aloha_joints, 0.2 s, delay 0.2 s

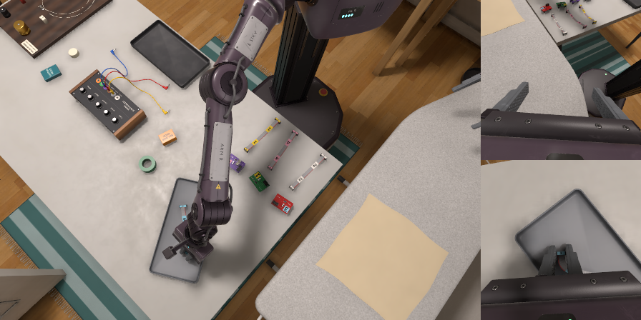R joints 84 44 -119 32 -52 4 148, 613 -619 24, 21 -37 -91, -87 -50 0, 16. L joints 82 81 -78 108 -71 39 35, 430 249 211, 0 -70 -71, -100 0 0, 110. Torso joints 684. Camera 697 -485 1022, -31 9 -95, 24 97 1
[1.434, 1.417, -1.357, 1.883, -1.232, 0.685, 0.615, 1.00, 1.459, 0.763, -2.084, 0.557, -0.909, 0.075, 2.591, 0.15, 0.684]

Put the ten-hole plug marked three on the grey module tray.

[1.434, 1.418, -1.357, 1.884, -1.232, 0.685, 0.615, 1.00, 1.460, 0.764, -2.084, 0.557, -0.909, 0.074, 2.591, 0.33, 0.684]
